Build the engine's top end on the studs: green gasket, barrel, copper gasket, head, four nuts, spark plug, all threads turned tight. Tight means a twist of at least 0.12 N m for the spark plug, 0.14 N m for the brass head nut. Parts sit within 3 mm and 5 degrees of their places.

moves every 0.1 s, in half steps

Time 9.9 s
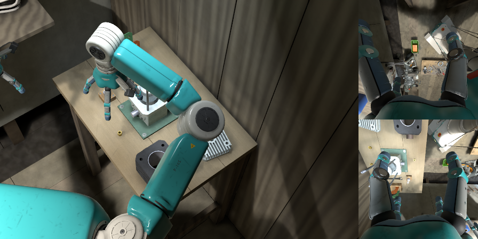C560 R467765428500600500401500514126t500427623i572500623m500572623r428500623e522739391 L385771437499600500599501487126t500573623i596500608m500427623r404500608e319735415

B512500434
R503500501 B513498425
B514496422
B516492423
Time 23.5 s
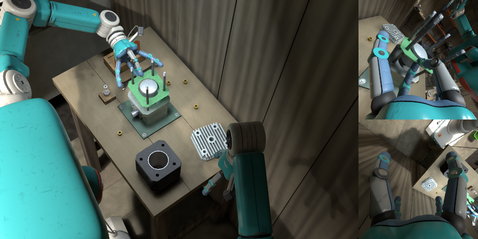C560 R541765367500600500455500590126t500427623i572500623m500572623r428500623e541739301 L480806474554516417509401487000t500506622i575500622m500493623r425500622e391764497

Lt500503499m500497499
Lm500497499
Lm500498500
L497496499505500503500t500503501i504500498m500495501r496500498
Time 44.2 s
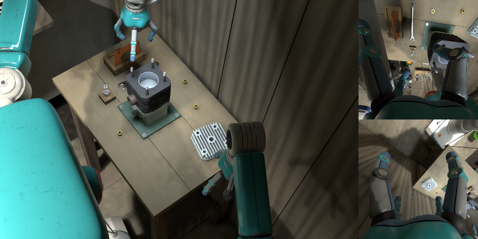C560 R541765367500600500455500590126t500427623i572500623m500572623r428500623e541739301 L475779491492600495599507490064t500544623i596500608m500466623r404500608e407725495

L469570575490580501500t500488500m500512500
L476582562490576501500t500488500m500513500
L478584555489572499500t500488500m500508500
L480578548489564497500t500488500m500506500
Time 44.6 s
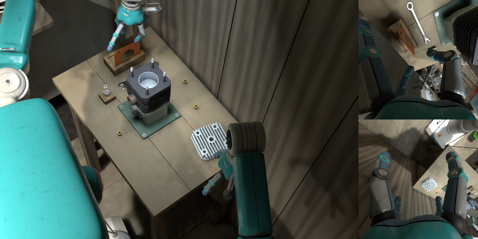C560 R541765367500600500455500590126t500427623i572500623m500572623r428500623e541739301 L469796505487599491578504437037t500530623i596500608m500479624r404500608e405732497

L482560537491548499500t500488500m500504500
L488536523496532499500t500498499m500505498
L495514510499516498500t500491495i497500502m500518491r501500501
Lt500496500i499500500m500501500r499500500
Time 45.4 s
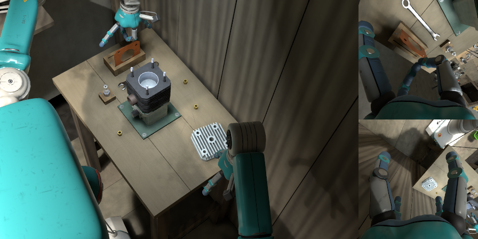C560 R541765367500600500455500590126t500427623i572500623m500572623r428500623e541739301 L467806511486598490559500419000t500509619i593500610m500498616r406500610e406737498

L495526497m500486507
L497532497
L497538499t500495501m500504501
L498534501t500493500m500505500
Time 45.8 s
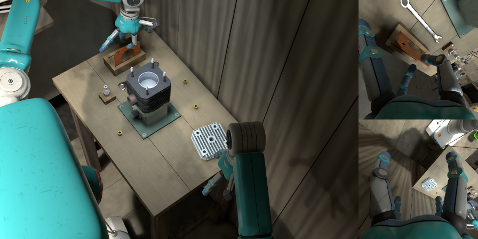C560 R541765367500600500455500590126t500427623i572500623m500572623r428500623e541739301 L466814511486598490559500419017t500515623i596500608m500485623r404500609e407739498

L497526499
Lt500494499m500506499
Lt500495500m500505500
L500498500t500495500m500505500
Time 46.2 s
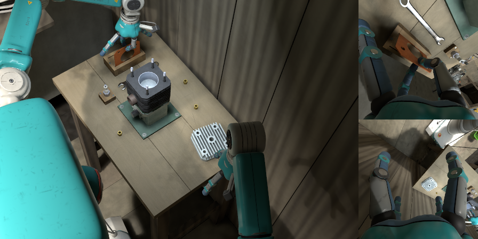C560 R541765367500600500455500590126t500427623i572500623m500572623r428500623e541739301 L466817511486598490559500419002t500507623i596500609m500492623r404500609e408740498

Lt500496500m500505500
Lt500492495m500512493r500500501
Lt500482485i497500502m500528477r504500503
Lt500473475i494500505m500537460r505500504
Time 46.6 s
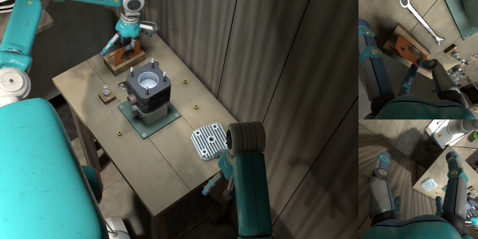C560 R541765367500600500455500590126t500427623i572500623m500572623r428500623e541739301 L466818511486598490559500419000t500505623i596500609m500495623r404500609e408740498

Lt500472474m500537459r507500506
Lt500473476i495500504m500536461r505500504
Li495500504r503500502
Li495500504r503500502
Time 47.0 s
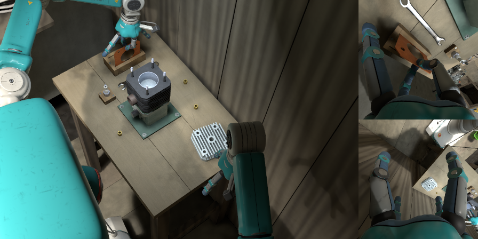C560 R541765367500600500455500590126t500427623i572500623m500572623r428500623e541739301 L466818511486598490559500419000t500504622i589500614m500495622r413500616e408740498

L500496500i494500504
Lr503500502
hold
Li497500502
Li496500502
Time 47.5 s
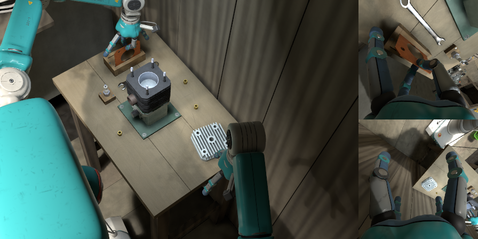C560 R541765367500600500455500590126t500427623i572500623m500572623r428500623e541739301 L466818511486598490559500419000t500504622i583500618m500495622r417500619e408740498

L497482499
L497462499
L497442499497500497500i498500501m500536460
L499428496490500495500
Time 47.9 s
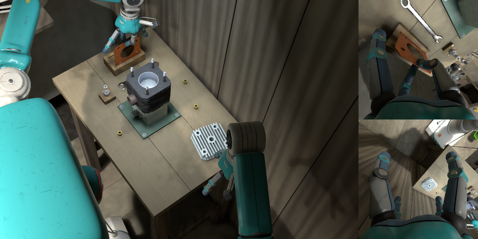C560 R541765367500600500455500590126t500427623i572500623m500572623r428500623e541739301 L466811511487598489559499419000t500504622i579500620m500495622r417500619e406738498

L498412494479502488500i497500501
L499398492466502477500
L499390492460500473500
L501388489457500472500
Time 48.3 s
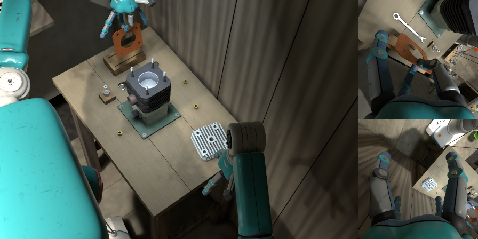C560 R541765367500600500455500590126t500427623i572500623m500572623r428500623e541739301 L467790509500595468557473422000t500504622i576500621m500495622r417500619e401733497

L503388489457502470500
L500390487457502470500e492486496
L505400471454500468500
L513412450451500465500
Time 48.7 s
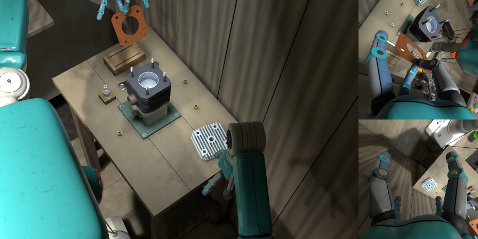C560 R541765367500600500455500590126t500427623i572500623m500572623r428500623e541739301 L469767505520577439546438437000t500504622i576500621m500495622r417500619e398731496

L522442426451500463500
L530474409453500465500
L532504404454498467500
L531530406452498467500
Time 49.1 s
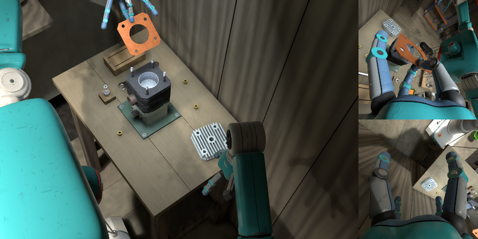C560 R541765367500600500455500590126t500427623i572500623m500572623r428500623e541739301 L475760486536544418526410464000t500504622i576500621m500495622r417500619e392734496

L523562428454498467500e498538507
L516584451457498470500
L510580472467496475500
L505560482477496482500
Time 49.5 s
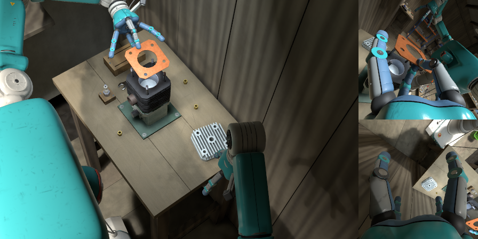C560 R541765367500600500455500590126t500427623i572500623m500572623r428500623e541739301 L479775474544508410505400494000t500504622i576500621m500496622r417500619e393744498

L501532489486498490500
hold
hold
hold
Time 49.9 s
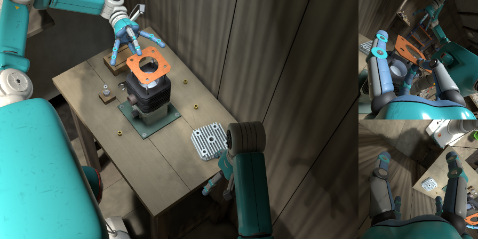C560 R541765367500600500455500590126t500427623i572500623m500572623r428500623e541739301 L480779473545500410501400500000t500504622i576500621m500496622r417500619e394748498

L499500498499500498500
L499504496
L497508497497500497500
L497508497494500495500
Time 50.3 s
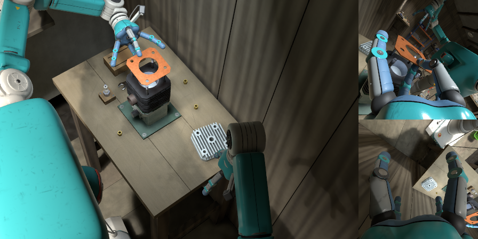C560 R541765367500600500455500590126t500427623i572500623m500572623r428500623e541739301 L480780473545499411499400501000t500504622i576500621m500496622r417500619e394749499

L497508499
L497508499497500497500
L497508497497500497500
L499506496496500495500
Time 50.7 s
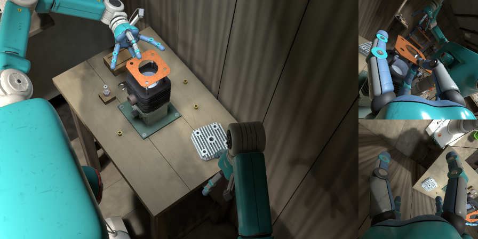C560 R541765367500600500455500590126t500427623i572500623m500572623r428500623e541739301 L479783472545495411497400504000t500504622i576500621m500496622r417500619e395752499

L499506496496498495500
L497508497497498497500
L497508497495500497500
L497508499
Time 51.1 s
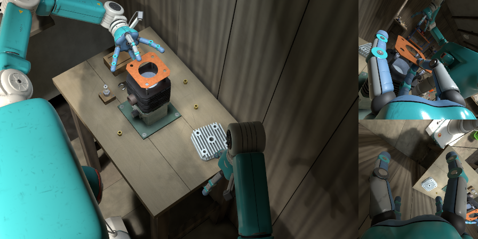C560 R541765367500600500455500590126t500427623i572500623m500572623r428500623e541739301 L479785472545491411494400507000t500504622i576500621m500496622r417500619e395754499

L499508498
L499508498
L497508499
L498508501
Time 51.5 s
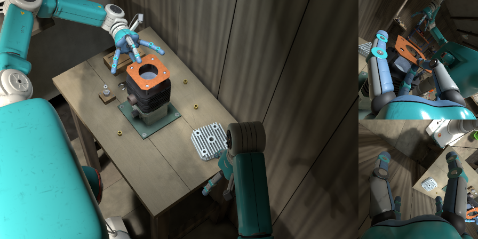C560 R541765367500600500455500590126t500427623i572500623m500572623r428500623e541739301 L479787472545490411494400508000t500504622i576500621m500496622r417500619e396756499

L498508501
L499506498
L499504498
hold
